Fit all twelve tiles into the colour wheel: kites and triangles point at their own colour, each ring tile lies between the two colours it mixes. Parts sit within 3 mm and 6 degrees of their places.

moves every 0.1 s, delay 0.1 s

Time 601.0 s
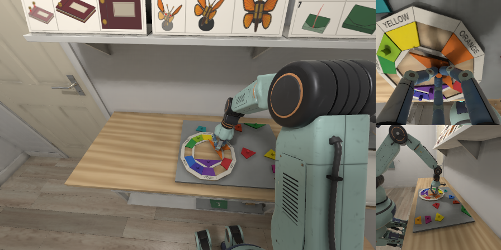C547 R541651352484598492564504423006t500491646i510506646m488507646e551532293

R498502504499496503500
R499503503499497502500
R500504501
R501504500
R502503501
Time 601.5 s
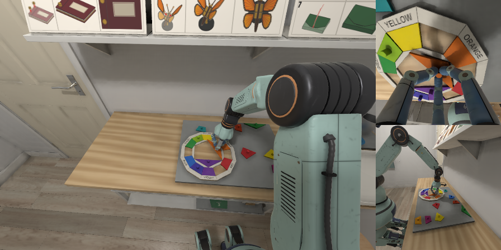C547 R541653353482598491567505426006t500491646i510506646m488507646e551534295

hold
R502500501500500499500
R501501500502500496500
R498503499504500492500
R497503499505500490500
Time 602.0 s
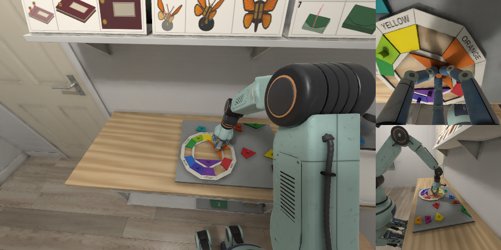C547 R541654354486599493567504426006t500491646i509506646m488507646e551534295

R497504500505500490500
R499503500503500494500
hold
R500501501
hold
hold
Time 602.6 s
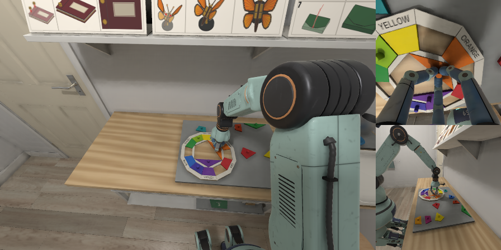C547 R541655354497600498567500426006t500491646i509506646m488507646e548532293

Rt500511494i486492492m516492491
Rt500504498i495497497m506497497
R500500500t500499500i501501500m499500500
Rt500497500i503502500m497501500
R500500500t500495500i504502500m496502500
R500498500t500486500i510506500m490506500
R500493500500500499500t500488500i509505500m492505500
R501487501502500499500m497502500
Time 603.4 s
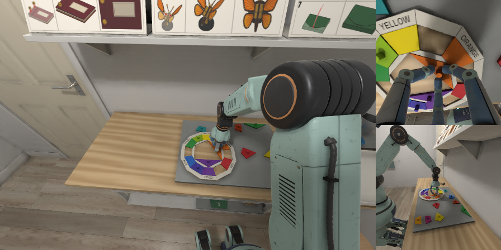C547 R541654353497600498567500426025t500480646i517510646m480511646e548532292

R504479504508499500500t500498500
R510475509515499500500
R522478519521498500500
R533484530523497498500
R541491540520496496500
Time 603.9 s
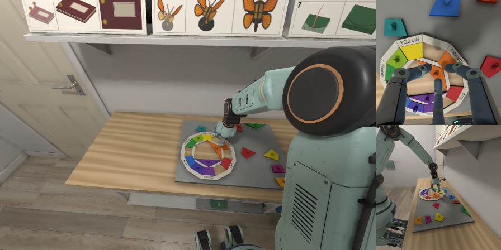C547 R548643361498597522569517430032t500476646i521512646m479512646e550525283

R545498545514496494500
R547502546506497494500
R547503546499497494500
R543507543490497496500
R537510538482497498500
